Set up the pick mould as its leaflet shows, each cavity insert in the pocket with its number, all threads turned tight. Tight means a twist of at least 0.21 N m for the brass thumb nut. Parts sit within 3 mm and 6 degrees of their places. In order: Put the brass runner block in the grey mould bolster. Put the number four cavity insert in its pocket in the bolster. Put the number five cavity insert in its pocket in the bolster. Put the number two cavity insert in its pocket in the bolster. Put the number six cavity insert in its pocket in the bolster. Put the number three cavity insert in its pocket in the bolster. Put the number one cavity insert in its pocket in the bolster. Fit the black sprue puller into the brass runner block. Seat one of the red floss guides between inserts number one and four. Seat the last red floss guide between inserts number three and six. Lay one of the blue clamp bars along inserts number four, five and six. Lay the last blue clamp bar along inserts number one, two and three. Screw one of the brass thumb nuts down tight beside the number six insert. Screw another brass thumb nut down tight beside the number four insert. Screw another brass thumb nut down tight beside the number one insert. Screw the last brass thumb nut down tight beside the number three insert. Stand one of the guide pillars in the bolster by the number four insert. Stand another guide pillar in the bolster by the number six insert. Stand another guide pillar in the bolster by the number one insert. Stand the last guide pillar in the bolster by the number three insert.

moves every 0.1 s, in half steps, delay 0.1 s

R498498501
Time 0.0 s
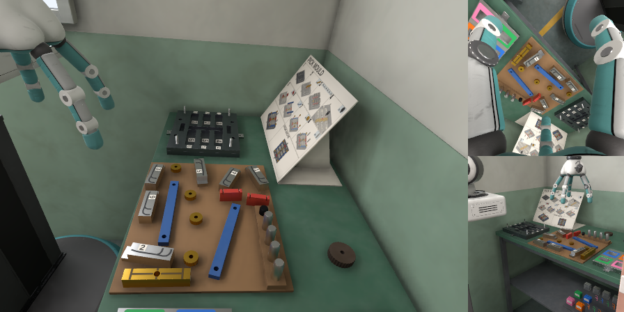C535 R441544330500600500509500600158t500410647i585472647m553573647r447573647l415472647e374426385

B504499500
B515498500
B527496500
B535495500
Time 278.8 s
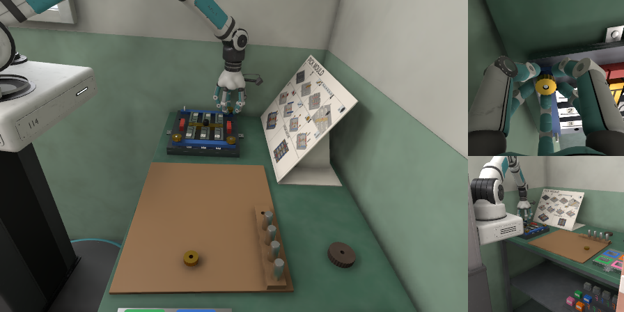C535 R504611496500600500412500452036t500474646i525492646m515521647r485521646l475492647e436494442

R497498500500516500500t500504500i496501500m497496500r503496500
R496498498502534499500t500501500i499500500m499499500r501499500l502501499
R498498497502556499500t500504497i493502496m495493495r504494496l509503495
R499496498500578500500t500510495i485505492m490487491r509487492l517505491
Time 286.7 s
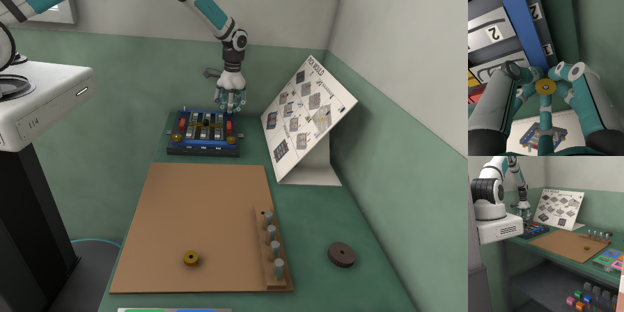C535 R504612497500600500597500526024t500480646i518494646m512516646r488516646l481494646e436494442

R499494498502540499500t500510495i488505494m490491494r508490494l513502494
Rt500508496i491504495m492494495r506492495l511501495
R499494498500502500500
Ri491504495
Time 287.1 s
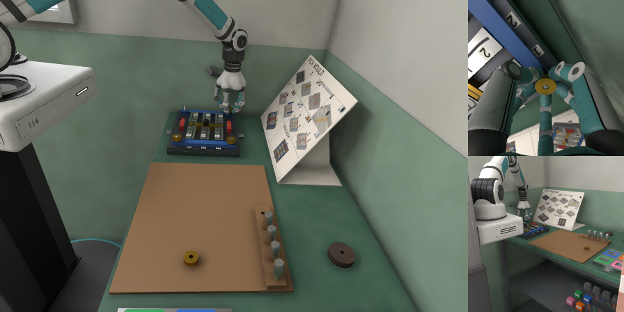C535 R504612497500600500600500501025t500480646i518494646m512516646r487517646l480493646e436494442

Rt500506497i493503496m494495496r505494496l508501496
Rt500502499i498501499m498498499r502498499l503501499
R499496498500496500500t500499500i501500500m501500500r500501500l499500500
R499496498500492500500
R499496498500486500500m500501500r500501500
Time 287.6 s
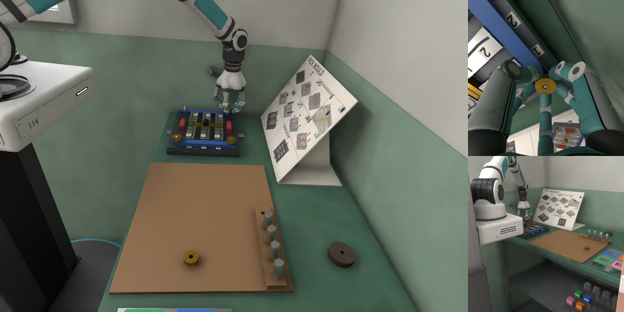C535 R504612497500600500600500503027t500479647i520494646m513517647r487517646l479493647e436494442

R498496497500466500500t500500499i501500500m500501500r500501500l499500500
R498498497500442500500t500498500i503499500m502503500r498503500l497499500
R498498497500420500500t500496500i504498500m502503500
R497498500500406500500t500497500r499502500
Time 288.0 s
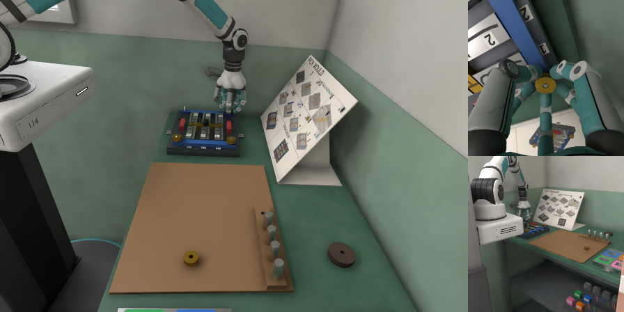C535 R504611497500600500596500528030t500477646i522493647m513518646r486519646l478492647e436494442

R497498500500400500500m501502500
R497498500500398500500r500501500l499500500
R498498497500398500500i501500500m501501500
R498498497500398500500t500499500
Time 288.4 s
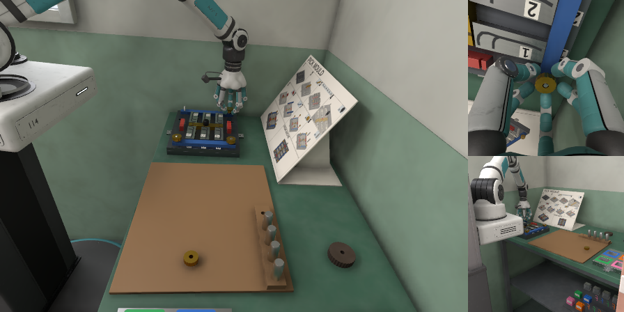C535 R504611497500600500553500585035t500474646i524492647m515521646r485521646l476492647e436494442

R498498497500398500500
R497498500500398500500
R497496500500398500500
R499496498500398500500
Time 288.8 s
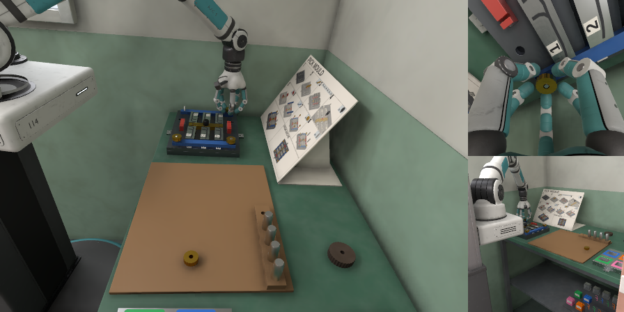C535 R504612497500600499479500598037t500473646i525492647m516521647r485521646l475492647e436494442

R499498498500398500500
R498498497500398500500
R496498498500398500500
R497496500500398500500
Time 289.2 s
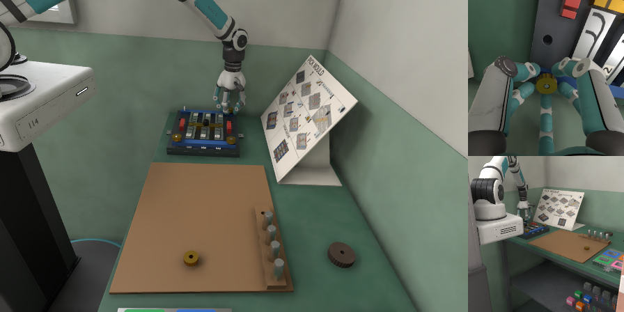C535 R504612497500600499417500556037t500473646i525492647m516521647r485521646l475492647e436494442

R499496498501398502500
R499498498501400502500
R498498497502414499500
R496498498502432499500
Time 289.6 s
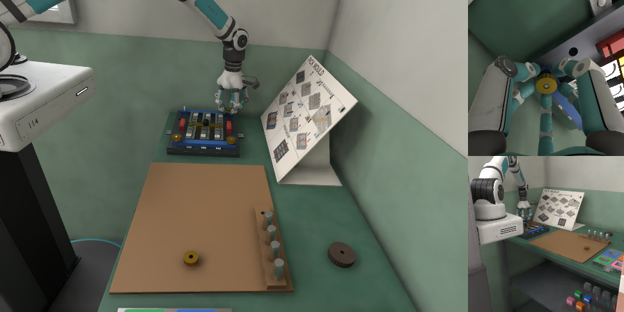C535 R504612497499600500402499483037t500473646i525492647m516521647r485521646l475492647e436494442

R497496500500460500500
hold
R499498498
hold
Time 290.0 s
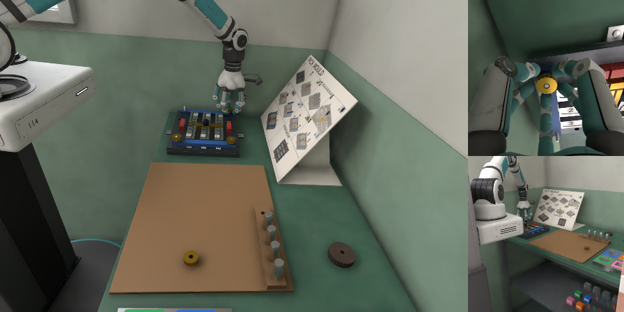C535 R504611497500600500412500452037t500473646i525492647m516521647r485521646l475492647e436494442

Rt500501500i498500500m499499500r501499500l502501500
Rt500505500i495501500m497496500r502496500l505502500
R498498497500504500500
R498498497500508500500t500505500i495502500m497496500r503496500l505502500
R499498498500514500500t500502500i497501499m498497499r502498499l503501499
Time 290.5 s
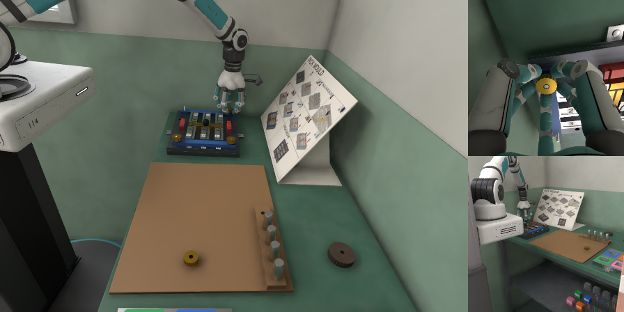C535 R504612497500600500412500453030t500477646i522493647m514519647r486519647l479493647e436494442

R499496498500534500500t500506497i490504495m494491495r506492495l511503495
R499498498502558499500t500510494i485505491m490487491r509487491l516505491
R499496498500580497500t500509495i487505492m491489492r507488493l514504492
R499496498499594498500t500507496i488505493
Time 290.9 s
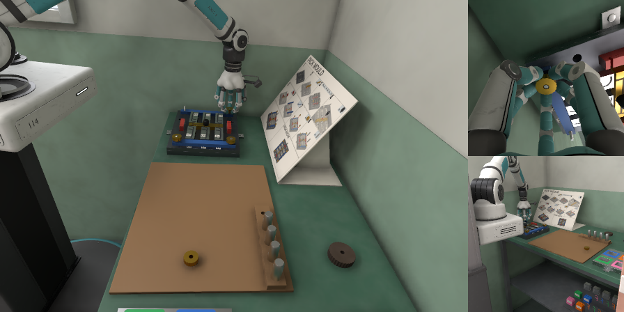C535 R504612497500600500403500477025t500480646i519493646m513517646r488517646l480494646e436494442

R499496498500600500500t500509495i486506492m490488491r508487492l516503491
R499494498500602500500t500511494i483507490m488485489r510485490l519504489
R499494498500602500500t500513492i480508487m486483487r512482487l522505486
R499494498500602500500t500514492i479508486m486481486r512481487l524505485
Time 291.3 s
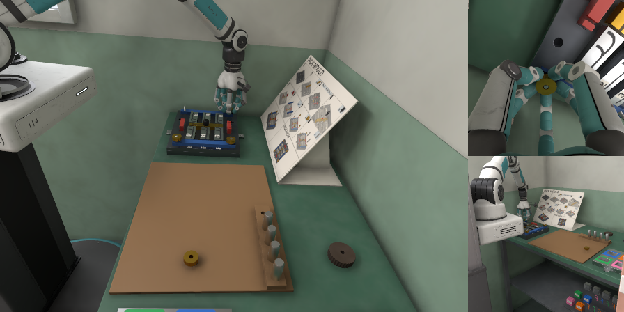C535 R504612496500600500412500548024t500480645i519493646m512516646r488517645l481495646e436494442

R499494498502604499500r512481487
R499494498500604500500t500515492i478509485m485480485r513480486l524505485
R499494498500602500500t500515491
R499494498499602498500
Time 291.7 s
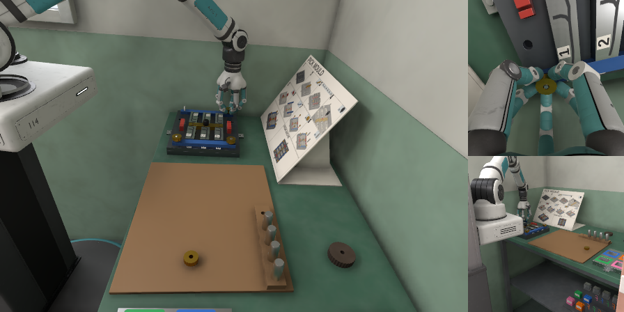C535 R504612497500600500471500596024t500480645i518493645m512516645r489516645l481495646e436494442

R499494498499602498500r512481486
R499494498500602500500
R499494498502602499500
R499494498502604499500
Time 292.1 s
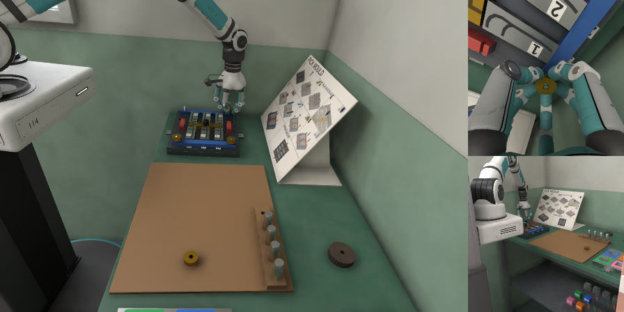C535 R504612497500600499545501589023t500480645i518493645m512516645r489516645l481494646e436494442

R499494498500604500500
R499494498500600500500
R499494498500586500500
R499494498500568500500
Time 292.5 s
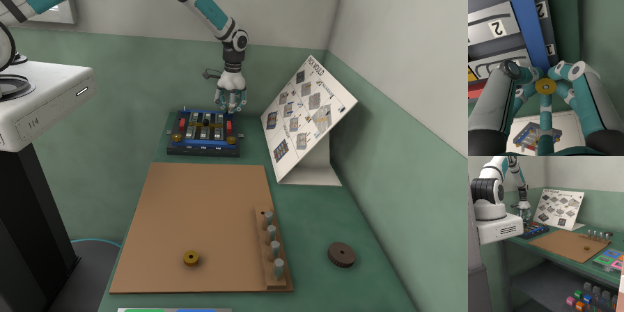C535 R504612497500600500594500533023t500480645i518493645m511516645r489516645l481494646e436494442

R499494498500540500500t500513493i481509488m488483488r510484489l522504487
Rt500515491i479510486m487482486r511482487l524504485
Rt500516491i478510485m486481486r512481487l525505484
Rt500511494i484508490m491487491r508487492l518503490
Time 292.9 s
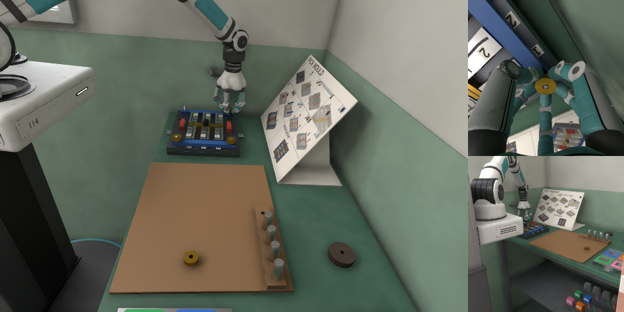C535 R504612497499600500600501501023t500480645i518493645m511516645r488515645l481494646e437495442

Rt500509496i487506493m492489494r507490494l515503493
Rt500503499i496502498m497496498r503496498l505501498
R498494497500498497500t500500499i501500500m500500499r500500499l501500500
R498494497502492499500t500500499m500500499r500500499l500500499
R498496497500484500500t500500499m500500499r500500499l500500499
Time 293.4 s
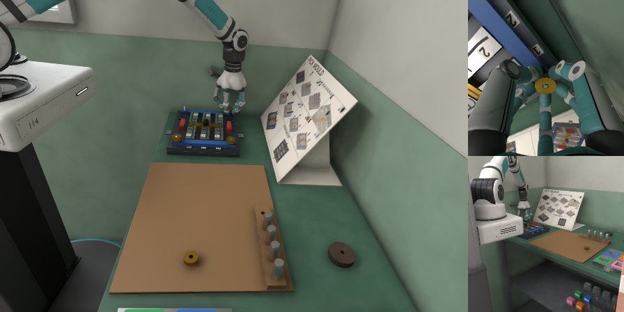C535 R504612497500600500600500501026t500478646i520493646m512517646r487516646l480493647e436494442

R499496498500466500500t500499500i500500499m500500499r500501500l500500499
R497496500500444500500t500499500i501499499m501502500r499502500l498500500
R496498498500420500500t500499499r499502500
R496498498500406500500
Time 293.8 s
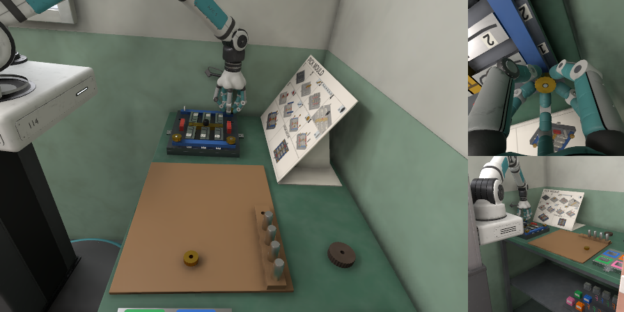C535 R504612497500600500596500527029t500477646i521493646m513518645r487517645l479492646e436494442

R498498497500400500500
R499498498500398500500t500499501i502500501m501501501r499502501l498499500
R499498498500396500500m501502501
R497498500500398500500t500499501i502500501r499502501
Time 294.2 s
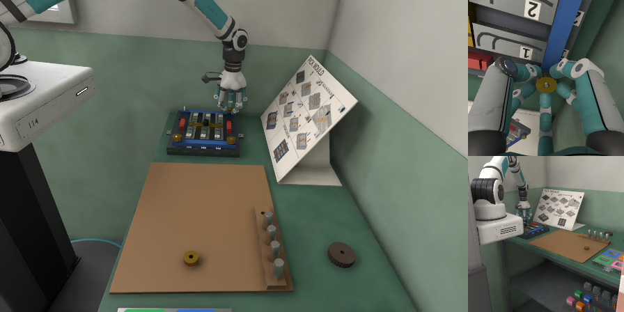C535 R504612496500600500553500585032t500476645i522492645m514519646r486519645l477493646e436494442

R496498498500398500500t500499500m501501500l499500500
R496498498500398500500t500499500i502500500m501501500l499500500
R499496498500398500500r500501500
R499496498500398500500i501500500
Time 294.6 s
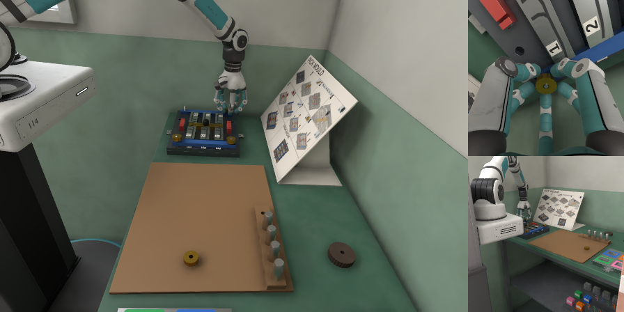C535 R504612496500600500479500598035t500474646i524492646m515521646r485520646l476492646e436494442

R499498498500398500500
R498498497502398499500
R497498500502396499500
R497496500500396500500
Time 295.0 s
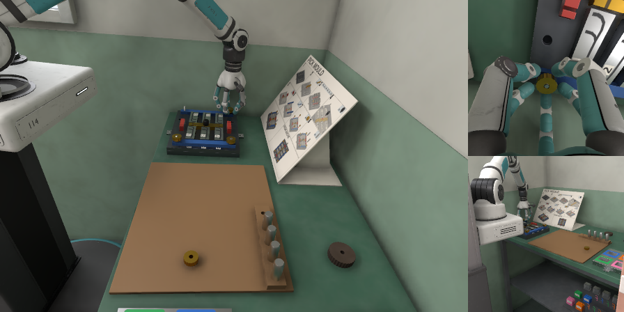C535 R504612496500600500417500556036t500474646i525492646m515521646r485521646l475492646e436494442

R499496498500398500500
R498498497500402500500
R498498497500414500500
R497498500500432500500
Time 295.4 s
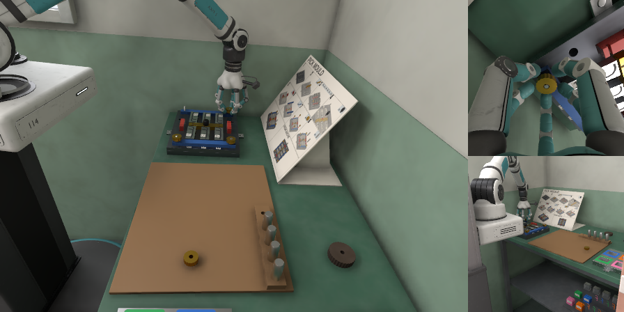C535 R504612496500600500401500483036t500474646i525492646m515521646r485521646l475492646e436494442

R499496498502460499500
hold
hold
hold
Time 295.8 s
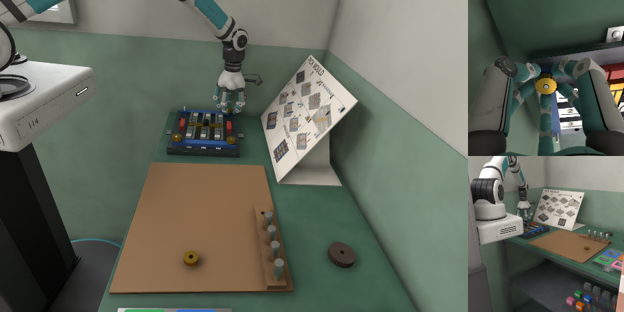C535 R504612496500600500412500452036t500474646i525492646m515521646r485521646l475492646e436494442

R497498500t500502500i498501500m499497500r501498500l503501500
R497498500500502500500t500503500i496501500m498496500r502497500l504501500
R496498498500508500500l504501500
R496498498500516500500t500503500i496501500m497496500r502497500l504502500
R497496500500536500500t500503500i496501500r502497500l503501500
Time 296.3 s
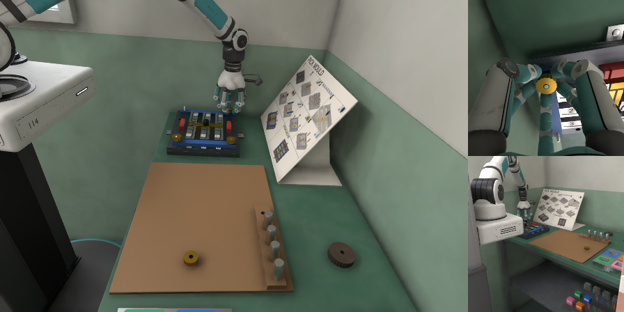C535 R504612497500600500411500454030t500477646i522493646m514518646r486519646l478493646e436494442

R499496498500556500500t500499500i498501499m498498499r501499499l502501499
R499498498500578500500t500507496i489504493m492490493r507491494l512503493
R499498498500594500500t500514492i480508487m486482486r512483487l521506487
R497496500500602500500t500517490i476509484m484479483r514479484l525508483
